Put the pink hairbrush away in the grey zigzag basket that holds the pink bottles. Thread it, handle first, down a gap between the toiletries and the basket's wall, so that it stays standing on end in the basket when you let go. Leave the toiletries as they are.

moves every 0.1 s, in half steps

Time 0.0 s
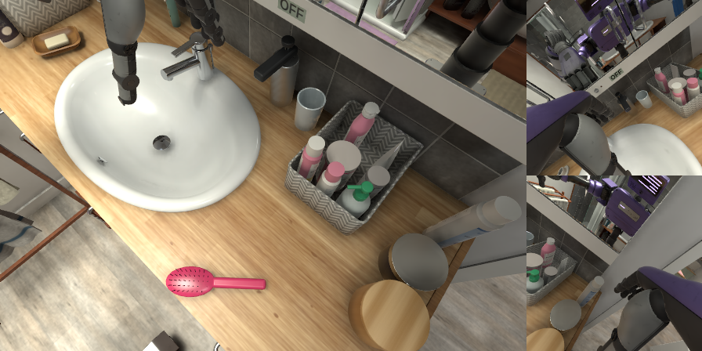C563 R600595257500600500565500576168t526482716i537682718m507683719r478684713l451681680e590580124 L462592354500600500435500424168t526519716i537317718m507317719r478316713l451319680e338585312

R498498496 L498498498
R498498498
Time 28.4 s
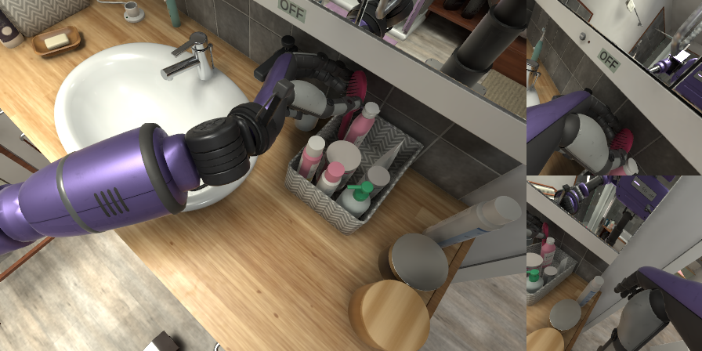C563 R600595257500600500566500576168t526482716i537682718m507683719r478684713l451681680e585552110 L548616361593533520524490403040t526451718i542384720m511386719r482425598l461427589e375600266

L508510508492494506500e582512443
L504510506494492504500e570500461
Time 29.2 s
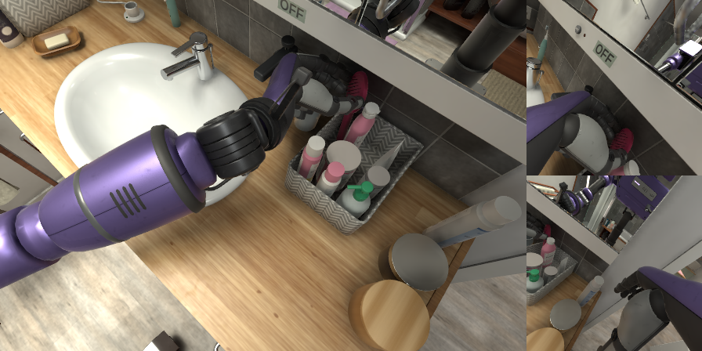C563 R600595257500600500565500576168t526482716i537682718m507683719r478684713l451681680e585552110 L550619364590538521528485405040t527451718i542384720m512387719r483425598l461427588e385603257

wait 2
L496496500
hold
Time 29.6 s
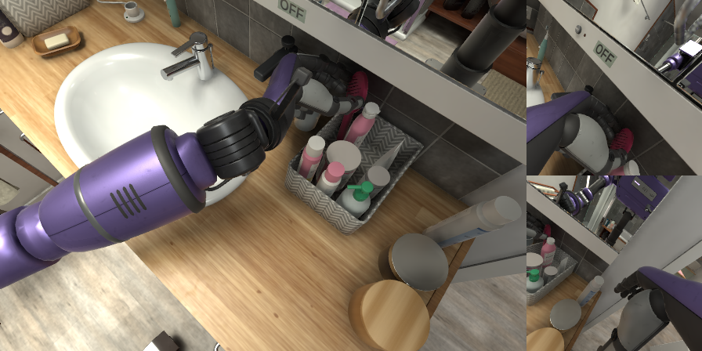C563 R600595257500600500565500576168t526482716i537682718m507683719r478684713l451681680e585552110 L549619364590538521528485405040t527451718i542384720m512387719r483425598l461427588e385604256

Le526486501
hold
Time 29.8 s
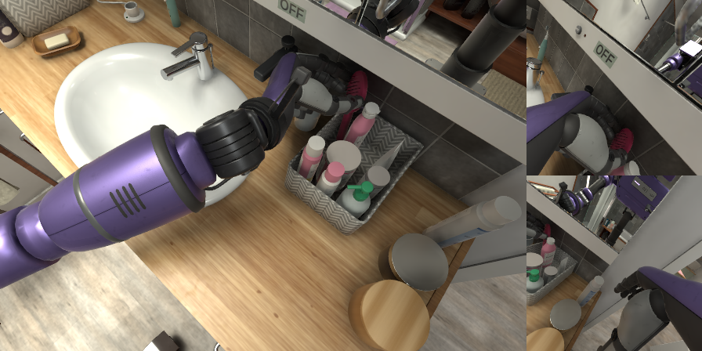C563 R600595257500600500565500576168t526482716i537682718m507683719r478684713l451681680e585552110 L549619364590538521528485405040t527451718i542384720m512387719r483425598l461427588e386604256

hold
hold
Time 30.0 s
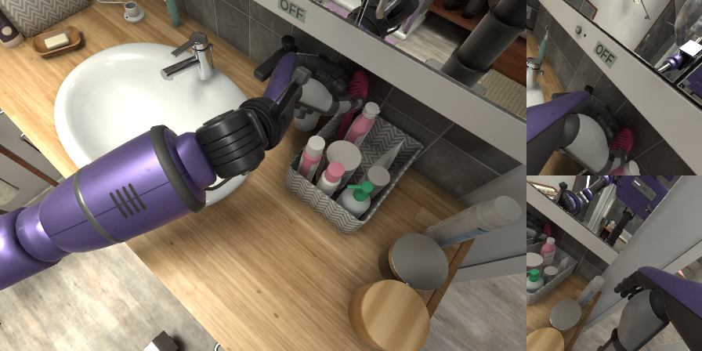C563 R600595257500600500565500576168t526482716i537682718m507683719r478684713l451681680e585552110 L549619364590538521528485405040t527451718i542384720m512387719r483425598l461427588e386604256

L496496500t501486497i498509498m499507498
L496498502t499500500i500501500m500501500
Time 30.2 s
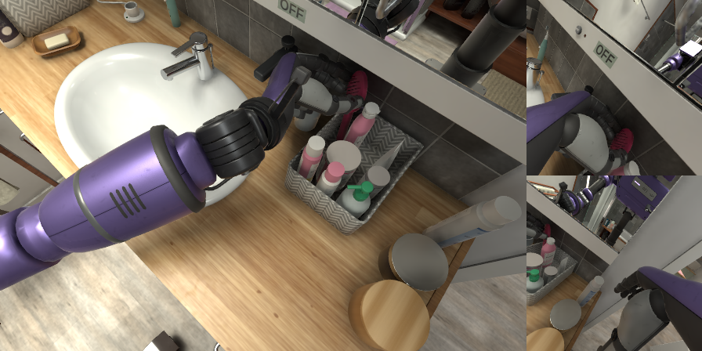C563 R600595257500600500565500576168t526482716i537682718m507683719r478684713l451681680e585552110 L549619364590538521528485405041t527452718i542384720m511386719r483425598l461427588e386604256

L496498502t500501500i500498500m500498500
L498498502t500502500i500497500m501497500e528484501
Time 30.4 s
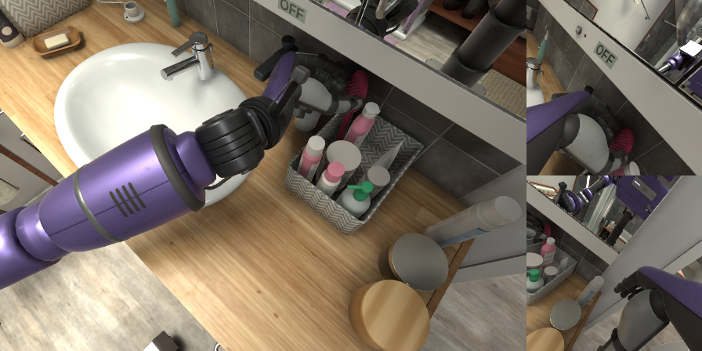C563 R600595257500600500565500576168t526482716i537682718m507683719r478684713l451681680e585552110 L549619364590538521528485405043t526454718i542383720m512386719r483425598l461427588e386604256

L498498502t500503500i500496500m500496500e530484499
L496496502t500506500i500494500m500494500r500501503l500501503e526484503
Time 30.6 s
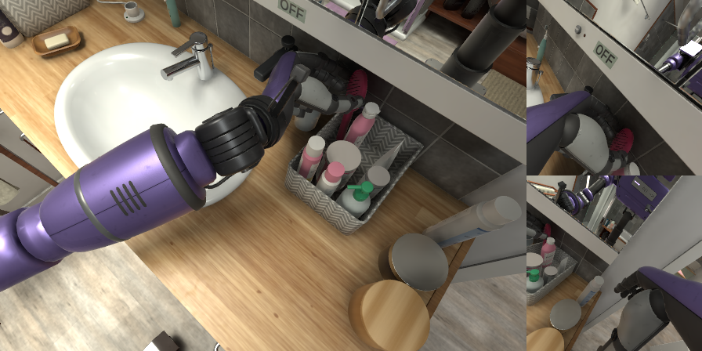C563 R600595257500600500565500576168t526482716i537682718m507683719r478684713l451681680e585552110 L549619365590538521528485405048t527455718i542380720m512383719r483425598l461427589e386604256

L488490498t500504499i500496499r501506506l502505505e516490503
L482484493502500498500t500502500i500498499r500501508l501502507e508496502
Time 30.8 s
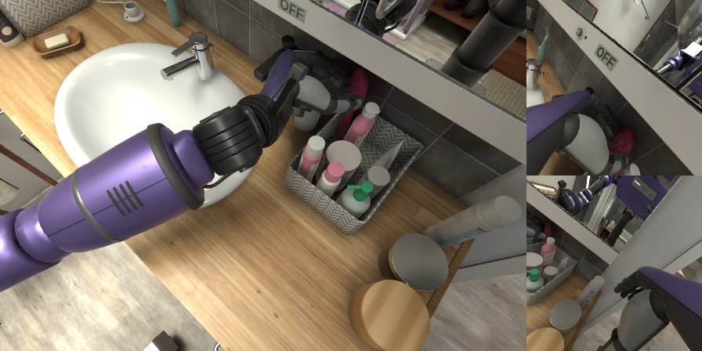C563 R600595257500600500565500576168t526482716i537682718m507683719r478684713l451681680e585552110 L548618365590538521528485405055t526458717i542377720m512379719r483429602l462430592e386604255

L476476489504500496500i499501499m499499500r500501506l502504507e498500500
L469468485506500494500r499501504l501501509e488504500
